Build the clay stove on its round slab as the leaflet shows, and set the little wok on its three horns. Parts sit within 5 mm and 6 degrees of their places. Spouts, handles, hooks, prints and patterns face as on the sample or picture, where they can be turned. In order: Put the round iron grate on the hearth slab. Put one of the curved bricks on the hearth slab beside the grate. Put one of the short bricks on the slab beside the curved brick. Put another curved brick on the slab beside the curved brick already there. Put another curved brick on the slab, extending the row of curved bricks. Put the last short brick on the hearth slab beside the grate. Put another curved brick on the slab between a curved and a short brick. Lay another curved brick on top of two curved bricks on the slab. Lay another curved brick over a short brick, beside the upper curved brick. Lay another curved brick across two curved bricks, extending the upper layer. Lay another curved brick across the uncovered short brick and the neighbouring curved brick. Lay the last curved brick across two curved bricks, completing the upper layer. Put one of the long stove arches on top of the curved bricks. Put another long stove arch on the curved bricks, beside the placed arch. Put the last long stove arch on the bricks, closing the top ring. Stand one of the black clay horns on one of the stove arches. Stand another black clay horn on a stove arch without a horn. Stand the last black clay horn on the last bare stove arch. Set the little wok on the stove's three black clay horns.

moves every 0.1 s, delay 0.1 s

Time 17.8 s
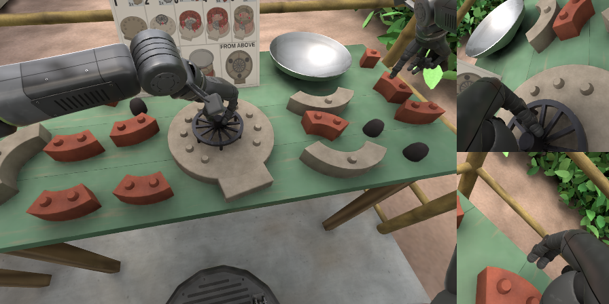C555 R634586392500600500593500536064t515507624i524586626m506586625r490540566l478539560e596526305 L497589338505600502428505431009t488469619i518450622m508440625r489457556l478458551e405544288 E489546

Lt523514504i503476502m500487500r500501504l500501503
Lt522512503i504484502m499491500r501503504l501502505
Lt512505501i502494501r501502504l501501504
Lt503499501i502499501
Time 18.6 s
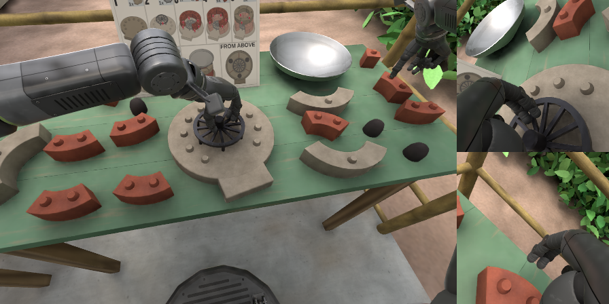C555 R634586392500600500593500536064t515507624i524586626m506586625r490540566l478539560e596526304 L497589338504600502428504431041t515482624i523425626m506426625r491460565l479461559e405544288 E489546

L496499500499500502500t500499500r499500501
L495499500499500502500
L495498500499500502500
L495498500500500502500
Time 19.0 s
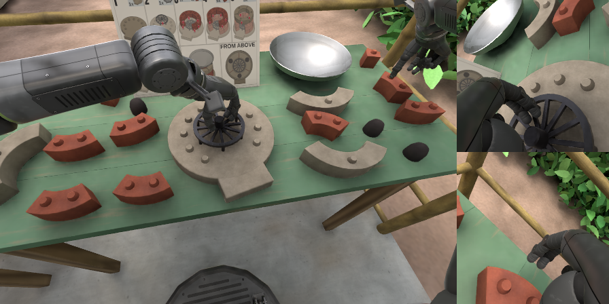C555 R634586392500600500593500536064t515507624i524586626m506586625r490540566l478539560e596526304 L496589338502600500428502431040t515480624i523425626m506426625r490460566l479461560e406543288 E489546

L496498499500500502500
L496499499
hold
hold
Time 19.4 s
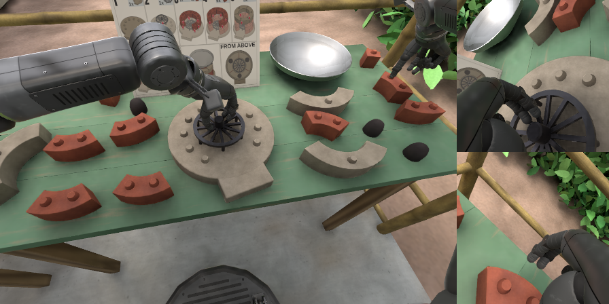C555 R634586392500600500593500536064t515507624i524586626m506586625r490540566l478539560e596526304 L494589339500600500428500431040t515480624i523425626m506426625r490460566l479461560e405542288 E489546

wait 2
L500498498500502500500i500502499
L501498497500503500500t500495499i500504499m500502499l500500499
L501498497500504500500t500498500m500502500
Lt500496500i501504500m500505500
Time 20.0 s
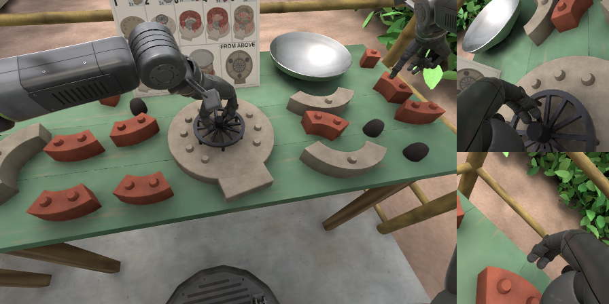C555 R634586392500600500593500536064t515507624i524586626m506586625r490540566l478539560e596526304 L494588338500600500427500432038t515480624i523427625m506426625r490460566l479461560e405542288 E489546

Li501504501l501500500
Lt500497500m500505500
Lt500497500i500505500m500505500
Lt500497500i500507499
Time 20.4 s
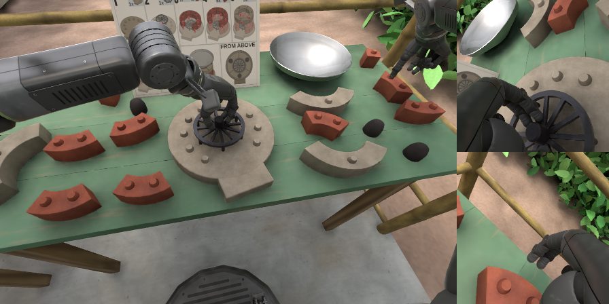C555 R634586392500600500593500536064t515507624i524586626m506586625r490540566l478539560e596526304 L495588338500600500425500434029t515476624i524432626m506431625r490460566l479461559e405543288 E489546

Lt500497500i500507499m500505500
Lt500497500i500505500m500505500
Lt500497500i499499500m500505500
Lt500497500m500505500
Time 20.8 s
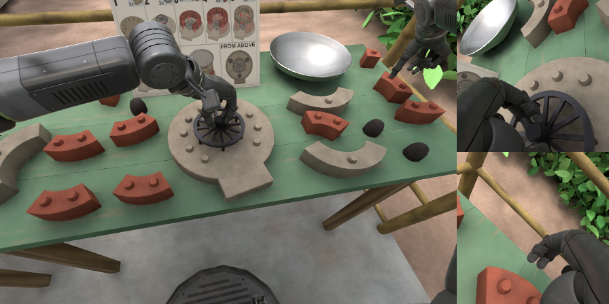C555 R634586392500600500593500536064t515507624i524586626m506586625r490540566l478539560e596526304 L495588338500600500425500434020t515472624i524438625m506437625r490460566l479461559e405543288 E489546

L500498498i499503499m500501499
Lt500491498i499507499m500504498r500499498l500500498
L500496499500499500500r500500497
L500494499500496500500t501490497m500505498l501500497
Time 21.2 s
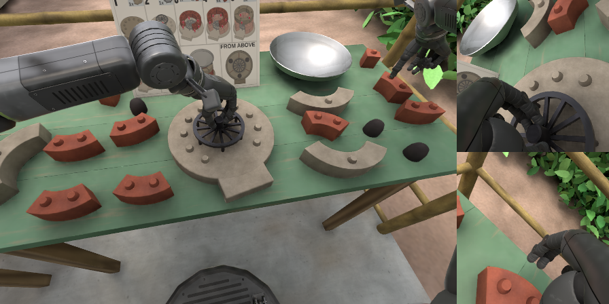C555 R634586392500600500593500536064t515507624i524586626m506586625r490540566l478539560e596526304 L495588338500600500425500434018t515471624i523439625m506439625r490460565l479461558e406543288 E489546

L501494499500492500500t501489497i500506498r500500497
L502495499500488500500t501487496m499506497r500500497l501499498
L503496500500487500500t501486496i499507497m499507497l500500498
L503496500501488500500t502485495i498508497r500500497l500500498
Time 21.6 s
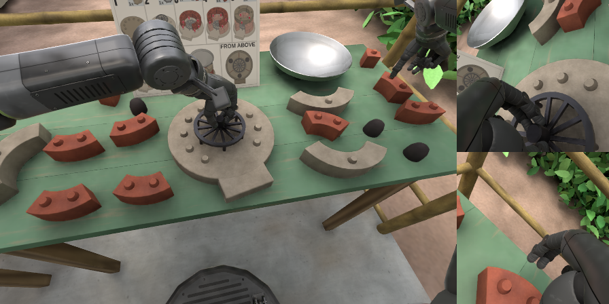C555 R634586392500600500593500536064t515507624i524586626m506586625r490540566l478539560e596525304 L496587338500600499433499425016t515470624i524439625m506439625r490460561l479460555e406541288 E489546

L501496500501492500500l500500498
L500496499t502484495i498509497m500509496r500499497l500499498
L499496499l500499498
hold
